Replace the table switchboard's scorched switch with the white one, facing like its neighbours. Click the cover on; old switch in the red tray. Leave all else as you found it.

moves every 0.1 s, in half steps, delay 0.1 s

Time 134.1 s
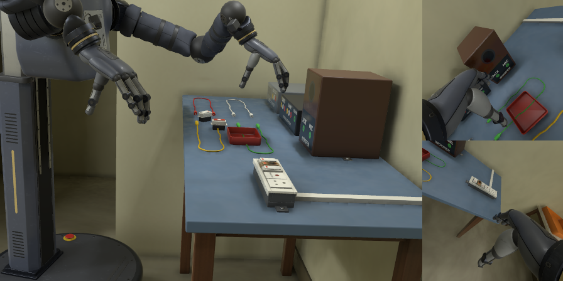C516 R456554484500600500598500480096t515488623i521606624m504606625r487607622l472604602e368458489 L540554588500600500402500520096t515512623i521394624m504394625r487393622l472396602e495538664

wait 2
Ri501500500r500489501l500498501
Ri502500500m501500500r500458494l502476507
Rm502500500r502437467l506446496
Rm502500500r503451448l507440467
Ri501500500l505464455
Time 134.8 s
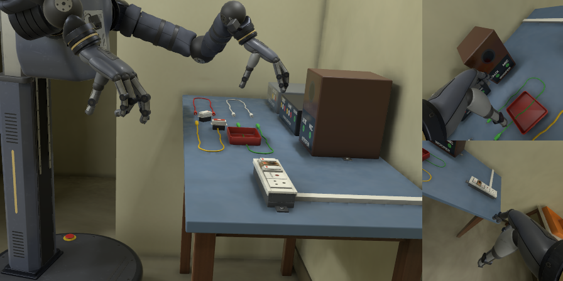C516 R456554484500600500598500480096t515488623i523605624m505606625r489548601l476560605e368458489 L540554588500600500402500520096t515512623i521394624m504394625r487393622l472396602e495538664

Rl501491466
Rl500501485
Rr500501495
hold
R503500495r500500498
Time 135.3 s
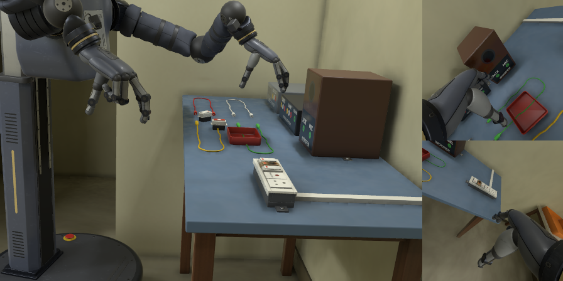C516 R456554484500600500598500480096t515488623i524605624m506606625r490540568l479539560e368458489 L540554588500600500402500520096t515512623i521394624m504394625r487393622l472396602e495538664

R508500490499500498500r500500499e495516489
R514500482499500496500e490528480
R520502474498502494500e491536473
R525504469500502494500e492544469
R530504465500500492500e492556463
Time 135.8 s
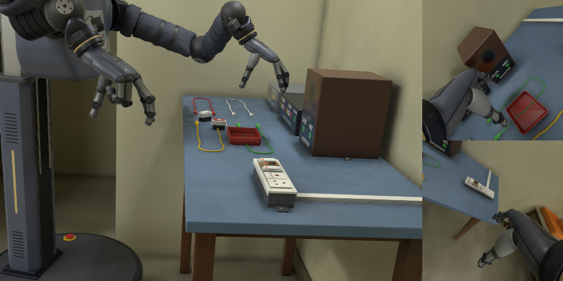C516 R459555479503600500598497480096t515488623i524605624m506606625r490540566l479539560e367463485 L540554588500600500402500520096t515512623i521394624m504394625r487393622l472396602e495538664

R536506463498502492500e495564460
R541510460498502492500e501574458
R547514460500502494500e507582457
R552516461500500494500e520588457
R559520465500500494500e526592460
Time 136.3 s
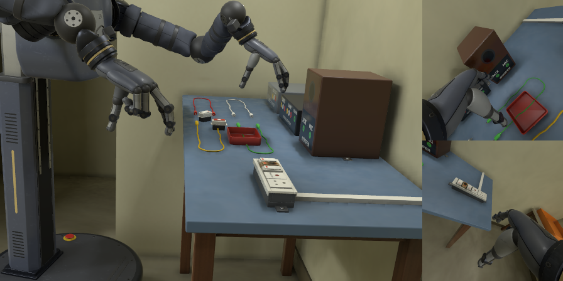C516 R471558469510600500597491479096t515488623i524605624m506606625r490540566l479539560e367482474 L540554588500600500402500520096t515512623i521394624m504394625r487393622l472396602e495538664

R565522472501500496500e538598463
R571522481501498498500e554592469
R580522489501496498500e563588473
R583524500502496499500
R587520510502494501500
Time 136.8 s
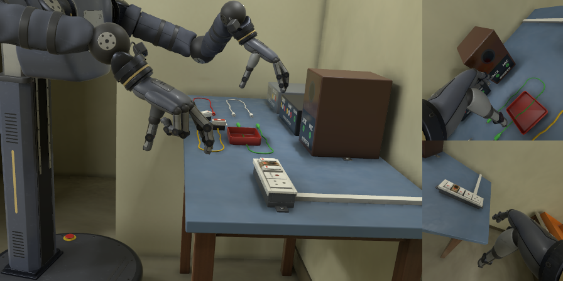C516 R491564463512599502597488481096t515488623i524605624m506606625r490540566l479539560e379508465 L540554588500600500402500520096t515512623i521394624m504394625r487393622l472396602e495538664

R588516520501492502500e593572498
R591510531499490502500e597554505
R589504540499488504500e596540511
R585500547500488506500
R578496552497488505500
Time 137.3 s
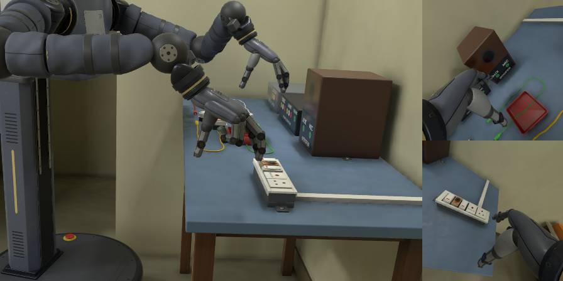C516 R515567471508600504599492490096t515488623i524605624m506606625r490540566l479539560e404525465 L540554588500600500402500520096t515512623i521394624m504394625r487393622l472396602e495538664

R572492553497488505500
R564488553497488505500
R555484551495488505500
R546484548495490503500
R538486542497492503500
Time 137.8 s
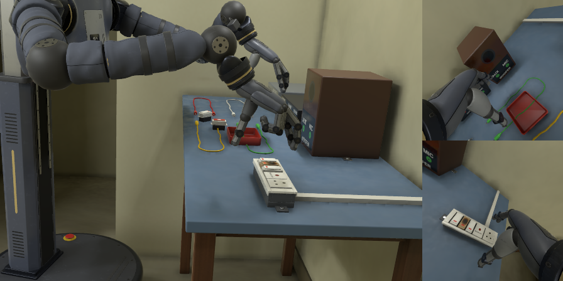C516 R533564485502600502600498501096t515488623i524605624m506606625r490540566l479539560e428530473 L540554588500600500402500520096t515512623i521394624m504394625r487393622l472396602e495538664

R528488534499492502500
R521490525499494502500
R512494515
hold
R501498502
